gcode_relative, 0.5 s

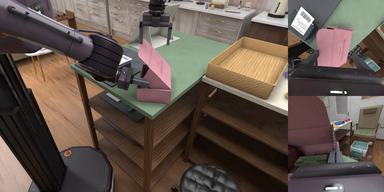R 475 39 102, 97 -17 -19, -17 -98 -2, 2. L 518 172 240, -1 1 -100, 99 -15 -1, 110. Base. Camera 417 -625 544, 6 79 -61, 100 -6 1

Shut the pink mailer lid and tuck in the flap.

T1 G91 G1 X-0.3 Y1.2 Z0.1 A0.0 B0.0 C0.0 S0.0
T2 G91 G1 X-5.3 Y0.7 Z-64.7 A0.0 B0.0 C0.0 S109.5
